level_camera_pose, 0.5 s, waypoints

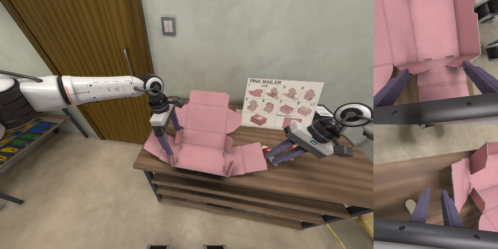R 341 442 275, -38 92 7, -82 -37 44, 26. L -58 428 364, 20 98 -3, -19 1 -98, 128. Base. Head 0 43. Camera 1204, 0 68 73, 100 0 0
R585611319462592507418463544026 L485607341520598497481501402128 B500500500 E500500

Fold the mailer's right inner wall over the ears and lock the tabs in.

R577606320466594506411466529056 L486609339520598496481500402112 E501500
